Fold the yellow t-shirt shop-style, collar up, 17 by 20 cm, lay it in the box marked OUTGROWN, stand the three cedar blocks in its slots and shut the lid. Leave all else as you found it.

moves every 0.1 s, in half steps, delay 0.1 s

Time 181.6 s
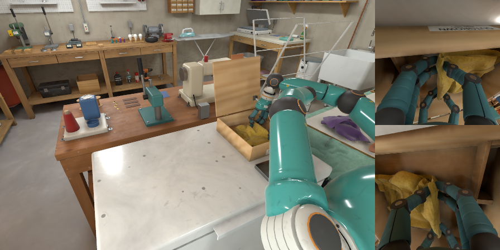C532 R584635465477597495588523541006t500480645i512502646m488502646e660586427 L598635437471595513410478462003t500516646i512495647m488497648e569568372

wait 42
R501502501 L501500501500498503500
R504502501499500501500 L503500503
R507502504497500506500 L507500504497498506500
R509500505497500509500 L509500505497498509500
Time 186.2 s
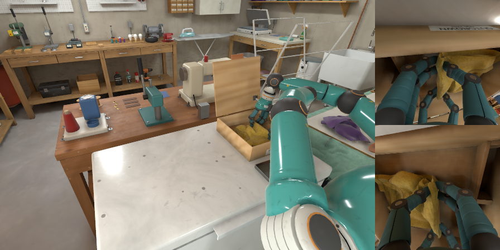C532 R585635465476597495588524541006t500480645i512502646m488502646e661586426 L599634437470595513411477462003t500516646i512495647m488497648e570569372

R511500505496500507500 L511500505497498509500
R510500504496498507500 L510498504497498509500
R507500504497500506500 L509500503499498507500
R506498503497500506500 L504500501499500504500
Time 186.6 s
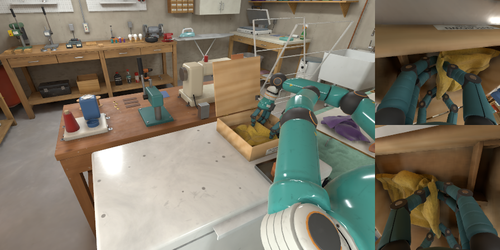C532 R586635466471595492586530540005t500480645i512502646m488502646e664587426 L601634438464593510413471461003t500516646i512495647m488497648e580577371

hold
L500498500500500503500e520522491
hold
hold
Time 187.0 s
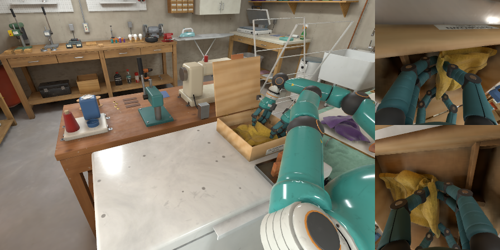C532 R587634466468594491586533540005t500480645i512502645m488502646e665588426 L601634438462592509414468461003t500516646i512495647m488497648e585583369

R500502500
hold
hold
hold
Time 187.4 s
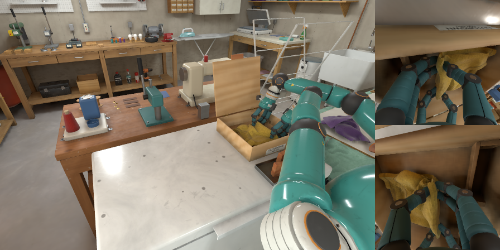C532 R587634466468594491586533540005t500480645i512502645m488502646e665588426 L601634438462592509414468461003t500516646i512495647m488497648e586584369

R500500500501500499500t500520492i500489494m500488494 Lt500478489i500515492m500516491e490488504
R499498499t500510496i500502498m500502498 L499500501500500497500t500490495i500501497m500501496
R496496499501500496500t500499500i500518501m500517501 L497498500501500496500t500504499i500486500m500485499
R496494499503500494500t500494500i500518501m500518501 L496498499503502494500t500510500i500483500m500481500
R496490499504500493500t500492501i500520501m500521501 L496494499503502491500t500512501i500481500m500480500
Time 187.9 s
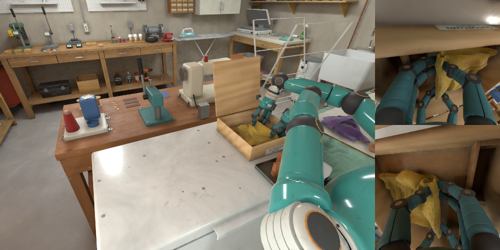C532 R587634466470595492586531540011t500481645i512508646m488508646e664587426 L601634438463592510413469461008t500516645i512491646m488492646e582580370

R497488497504500490500i500512500m500512500 L499492499503502489500t500508500i500489500m500488500
R499488499504502490500t500498500i500506500m500505500 L500492500503502489500t500502500i500496500m500495500
R500492500504502490500i500501500 L500492500504502490500i500499500m500499500
R500492500504500490500 L500492500504502490500m500501500
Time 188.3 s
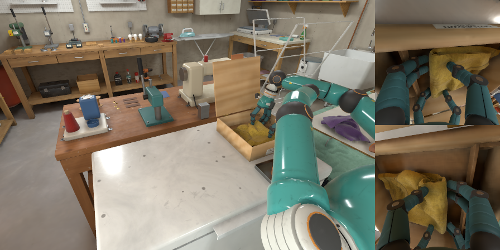C532 R586632465476597495588524541036t500473645i512526646m488526646e662585426 L600633438470595512411476462035t500527645i512475646m488474647e573571372

R500494500504500493500i500499500 L501492499503502491500
R500496500501500496500 L500494500
R501496501501500496500 L500496500500500497500
R500494500 L500494500500502497500
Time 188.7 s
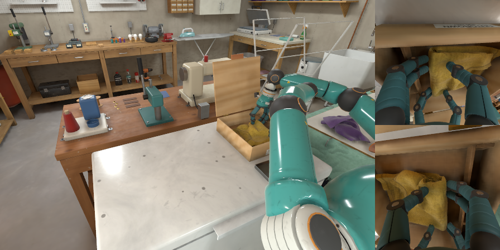C532 R587631466481598497589518541035t500474645i512525646m488525646e660583426 L601631438475596515409482462034t500526646i512475647m488475647e569567372

R500490500501500499500 L500490500503502497500
R500480500501500496500 L499480499503500497500
R500470500503500494500 L500470497503500494500
R499466499504500493500 L499466496504502493500
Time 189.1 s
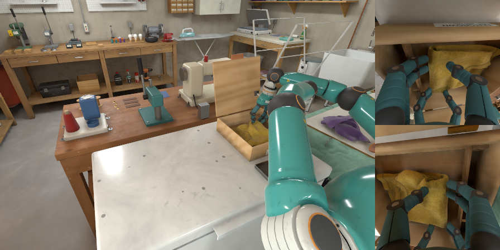C532 R587628466484599499590516541035t500474645i512525646m488525646e658582426 L601629438477596516408485463034t500526646i512475647m488475647e566564372

R500466500503502491500 L499466496504502493500
R500466500501502493500 L499466496503502494500
R500470500503500494500 L500468497503502494500
R500476500503500494500 L499476499503502494500
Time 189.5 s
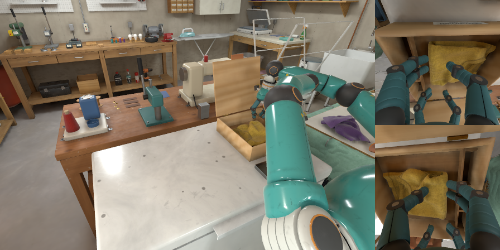C532 R587621466489599501591510541035t500474645i512525646m488525646e655577426 L601621437482597519407490464034t500526646i512475647m488475647e562558370

R500486500 L499484499
R500492500
hold
hold
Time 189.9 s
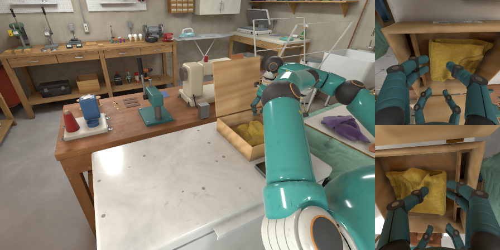C532 R587617466492600502591507541035t500474645i512525646m488525646e653575425 L600617437485597520407493465034t500526646i512475647m488475647e560555369

hold
Rt500495500i500505500m500505500 L496496493499502499500
R497500500t500487500i500513500m500513500 L491492486499504499500
R493500499501502499500 L481484476500508497500e463466487
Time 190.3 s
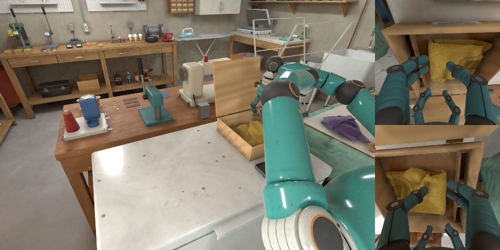C532 R587617466491600502591507541040t500471645i512528646m488528647e653575425 L600617436486597520406493466034t500526646i512475647m488475647e559555369

R490500496501504499500 L471478464499514496500e443454478
R486502495503504500500 L458470448496520493500
R483502495504504499500 L451466439494522494500
R481504493503506497500 L445466436494524494500
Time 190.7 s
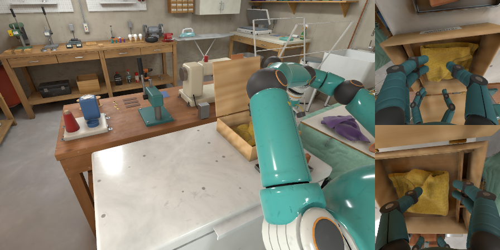C532 R585617465492600504592506538060t500461645i512538646m488538646e652575425 L593612427491598520403496477034t500526646i512475647m488475647e547546365

R480504492503508497500 L444468437493526493500
R479506493504508499500 L442476436494528494500
R479508493506508497500 L441482437493530499500
R481510493504510496500 L442484439493532502500
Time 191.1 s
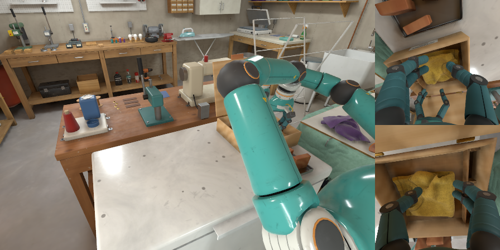C532 R580619464494600507594503533060t500461645i512538646m488538646e649575425 L581606413499598518400499497034t500526646i512475647m488475647e527539357

R486510495503510497500 L444486440492532503500e423514470
R490510496504508499500 L442486442492532503500e424520469
R491512497504506499500 L441488443493532502500
R494514497501506499500 L442488442493532502500
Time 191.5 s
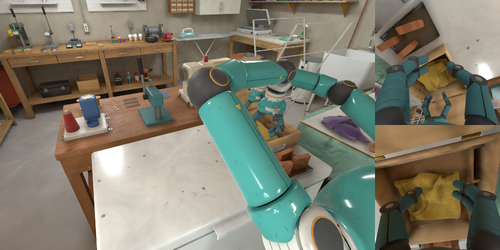C532 R577621463497599510596500527060t500461645i512538646m488538646e646575425 L568602400501599513402498522034t500526646i512475646m488475647e510541349

R496518499 L441488443492532503500
R497524500500502500500e500504503 L441490446492532503500
R497526500 L442492447494532503500
R497528497500502500500 L440492447494532503500
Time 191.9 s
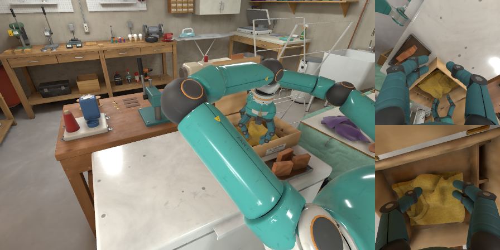C532 R576625462498599510597500524060t500461645i512538646m488538646e645577425 L555600388502600508411498545034t500526646i512475646m488475647e497543339

R497532497 L440494447492532503500
R499528499500502500500 L441494452492530503500
R500522500 L444496454494530503500
R501520501 L453496463496526501500
